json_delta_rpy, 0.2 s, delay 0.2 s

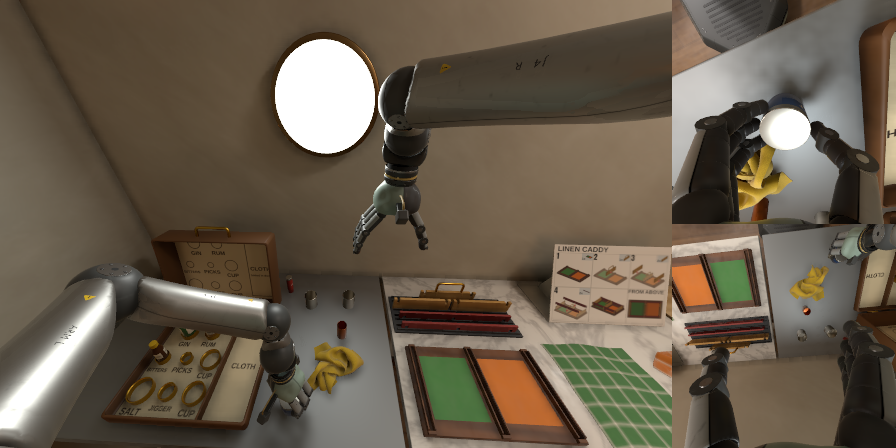R 553 -92 479, 0 0 -100, 0 100 0, 126, tips 0 -75 145, 23 74 147, 0 74 147, -23 74 147. L 399 146 49, 0 -1 -100, 40 91 -1, 56, tips 0 39 145, 23 -26 147, 0 -35 147, -23 -25 147. Base. Head 3 33. Camera 145 6 787, 84 5 -54, 6 -100 0

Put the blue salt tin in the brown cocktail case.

{"left": {"grip": 0.40, "thumb": {"thumb_x": 0.0, "thumb_y": -7.3, "thumb_z": -0.9}, "index": {"index_x": 0.0, "index_y": 5.5, "index_z": -1.0}, "middle": {"middle_x": 0.0, "middle_y": 2.8, "middle_z": 0.0}, "ring": {"ring_x": 0.0, "ring_y": -0.5, "ring_z": -0.8}}}
